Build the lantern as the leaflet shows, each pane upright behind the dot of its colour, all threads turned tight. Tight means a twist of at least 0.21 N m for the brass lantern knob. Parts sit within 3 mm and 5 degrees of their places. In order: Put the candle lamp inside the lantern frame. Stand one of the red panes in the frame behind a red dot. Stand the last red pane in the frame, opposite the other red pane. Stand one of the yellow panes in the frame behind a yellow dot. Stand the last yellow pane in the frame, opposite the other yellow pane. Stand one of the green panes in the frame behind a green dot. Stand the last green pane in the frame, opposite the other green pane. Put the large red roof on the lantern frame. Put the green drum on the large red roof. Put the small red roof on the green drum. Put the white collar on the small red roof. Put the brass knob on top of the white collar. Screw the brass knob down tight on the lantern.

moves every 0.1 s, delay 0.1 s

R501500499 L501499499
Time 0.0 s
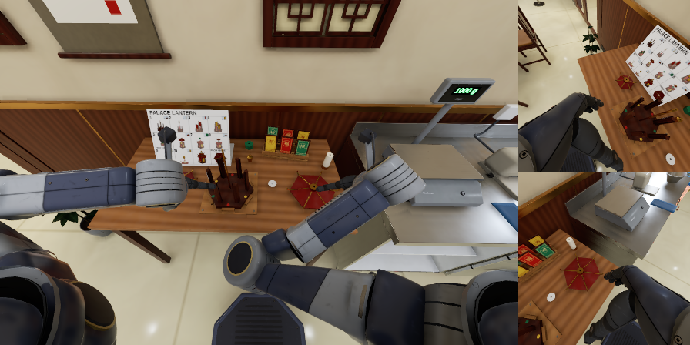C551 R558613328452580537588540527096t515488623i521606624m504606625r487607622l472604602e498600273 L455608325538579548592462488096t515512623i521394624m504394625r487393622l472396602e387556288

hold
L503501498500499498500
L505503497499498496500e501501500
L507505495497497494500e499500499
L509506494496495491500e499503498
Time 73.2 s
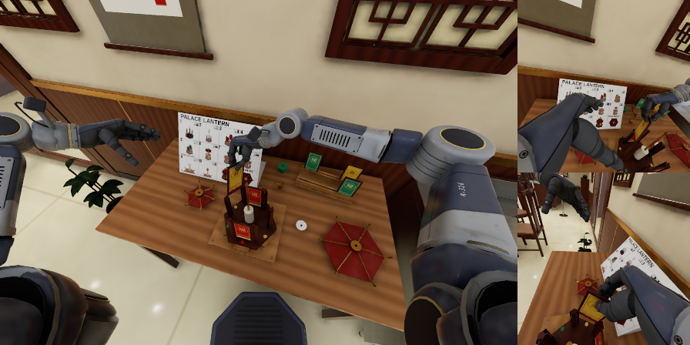C551 R482611350467591474429495570001t516537624i524554625m507552626r490543555l478542551e588560310 L421587347578562488485500401096t515512623i521394624m504394625r487393622l472396602e381591257

R498503496502500498500
R498503496503500498500
R498503496502500498500
R498503496502500498500e495491502
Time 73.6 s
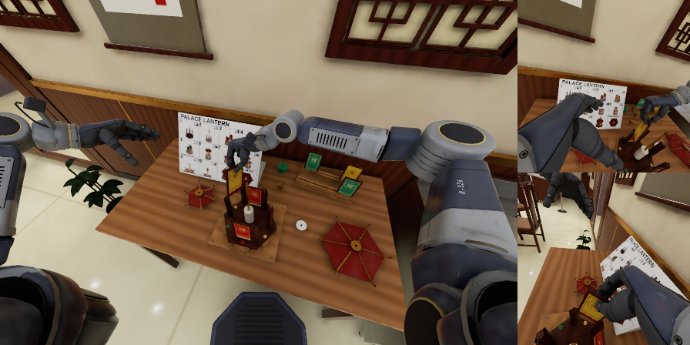C551 R481613349471593477429495570001t516537624i524554625m507552626r490543555l478542551e586558310 L421587347578562488485500401096t515512623i521394624m504394625r487393622l472396602e381591257

R498502496502500498500e495491502
R499500497
hold
hold
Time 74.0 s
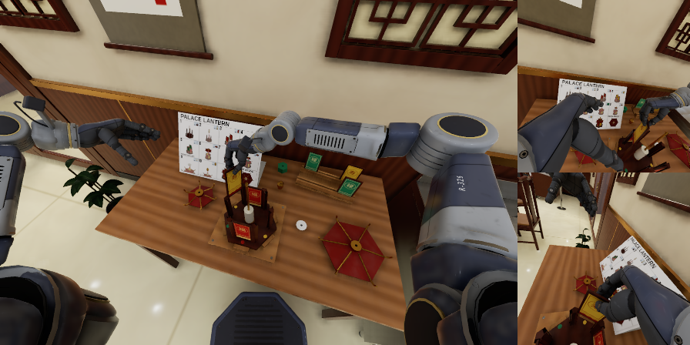C551 R480613348472594478429495570001t516537624i524554625m507552626r490543555l478542551e585555311 L421587347578562488485500401096t515512623i521394624m504394625r487393622l472396602e382591257

hold
R499507496502500498500
R496515493504500496500
R495524494504500496500
R498531496
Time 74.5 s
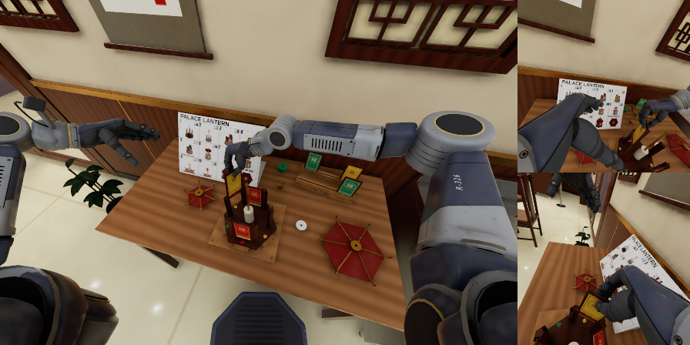C551 R479618347476595482428495570001t516537624i524553625m507552626r490543555l478542551e582555312 L421587347578562488485500401096t515512623i521394624m504394625r487393622l472396602e381591257

R500536498e493516504
R501537499
R502536499
R501535498
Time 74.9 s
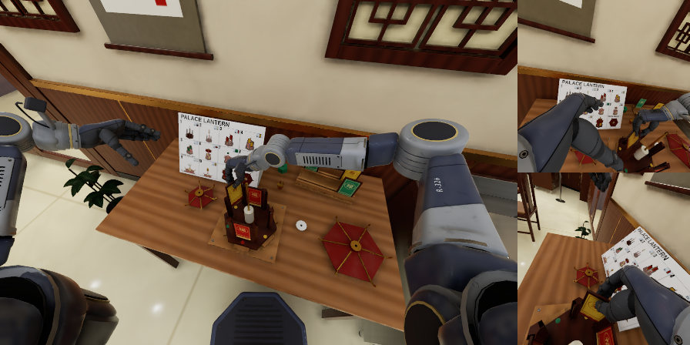C551 R478635346477596482428496570001t516537624i524553625m507552626r490543555l478542551e580564313 L421588347578562488485500401096t515512623i521394624m504394625r487393622l472396602e382591257

R501528499e493516501
R501520499
R501509499
R501502499
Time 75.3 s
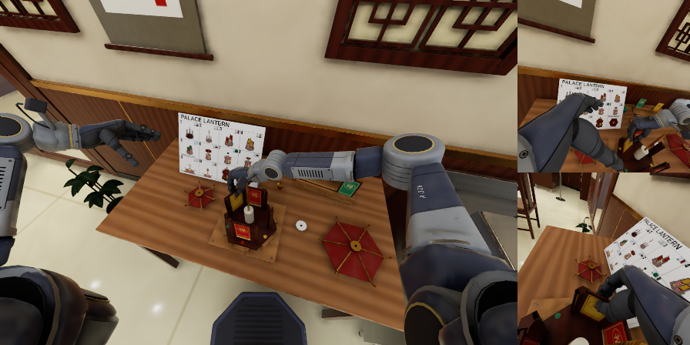C551 R478646346477596482428495570000t516537624i524553625m507552625r490543555l478542551e578569313 L421588347578562488485500401096t515512623i521394624m504394625r487393622l472396602e382591257

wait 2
Rt500507498i500498499m499496498
Rt500501500i500501500m500499500
Rt500499500i500502500m500502500
Rt500497500i500503500m500503500
Rt500496500i500504500m500504500
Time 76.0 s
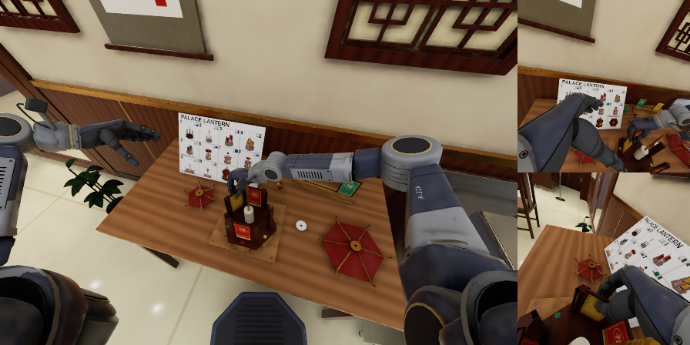C551 R478646347477596483428495570004t516536625i524555625m507554626r490543555l478542551e578569313 L421588347578562488485500401096t515512623i521394624m504394625r487393622l472396602e382591257

Rt500493500i500507500m500510500r500499502l500499501
Rt500496500i500506500m500508500r500496504l501498505
Rr500499505l500499504
Rt499500500m499501500r500499503l501498504
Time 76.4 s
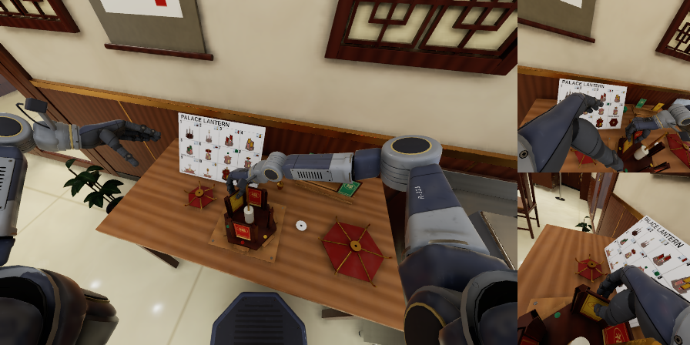C551 R478646346477596483428495570017t516530624i524562625m507563626r490540559l478540554e578569313 L421588347578562488485500401096t515512623i521394624m504394625r487393622l472396602e382591257

Rr500501504l501499504
R501494499r500501504l501499504
R501483499r500501503
R504475499r500500502
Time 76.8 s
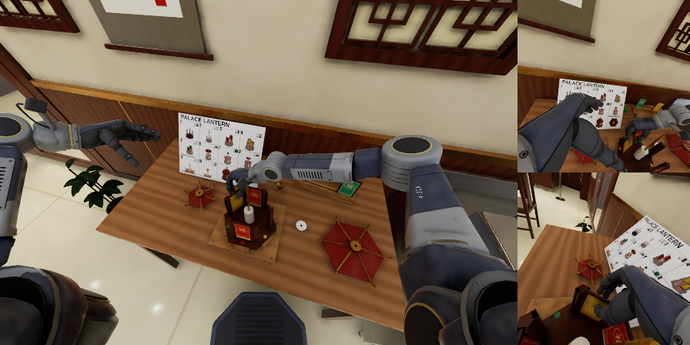C551 R478644346477596483428495570018t515530625i524563625m506563626r490541564l479539558e579567313 L421588347578562488485500401096t515512623i521394624m504394625r487393622l472396602e382591257

R509472500500501500500e510481498
R519474503500504500500r500499501e516480495
R533478506500507500500r500499501e526484489
R544482509500510500500e532486484
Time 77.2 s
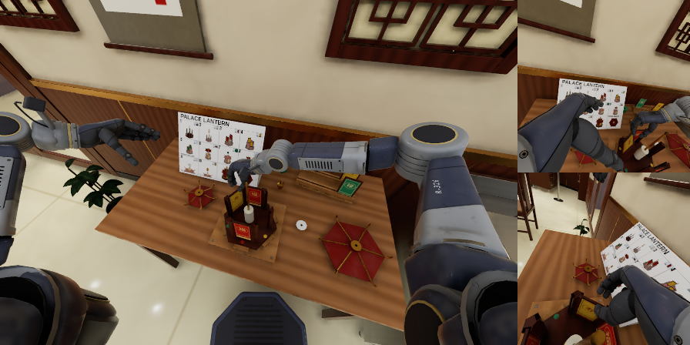C551 R484632348476596484431495573018t515530625i524563625m506563626r490541565l479539559e587558310 L421587347578562488485500401096t515512623i521394624m504394625r487393622l472396602e382590257

R549487509499513500500e533484481
R550491509499514500500e530487480
R549492510499514500500e528489479
R549494510499514500500e526490478
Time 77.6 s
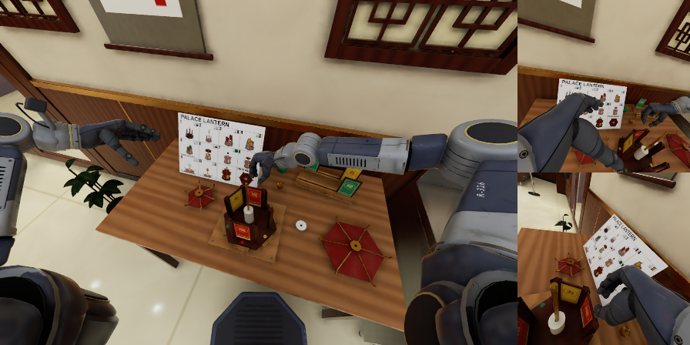C551 R505628353473596488447496585018t515530625i524563625m506563626r490540566l479539559e600552301 L421588347578562488485500401096t515512623i521394624m504394625r487393622l472396602e381591257

R550495510499515500500e525493477
R551496510500515500500e522493477
R551497510500514500500e519494478
R550498510499514500500e518496478
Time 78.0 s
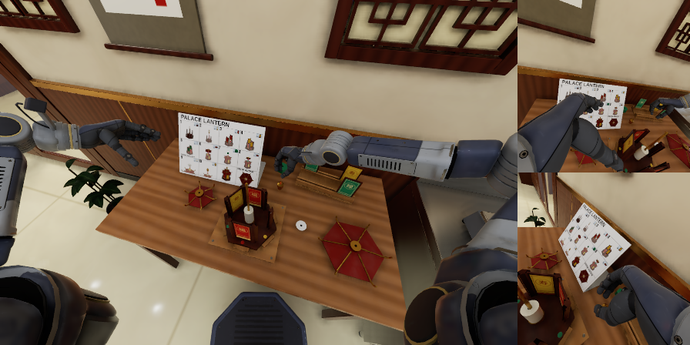C551 R527626358471595494467496594018t515530625i524563625m506563626r490540566l479539559e610549291 L421588347578562488485500401096t515512623i521394624m504394625r487393622l472396602e381591257

R550499510499514500500e515497480
R550500510500514500500e513498481
R550500511500515500500e511499483
R550501510499515500500e510500484
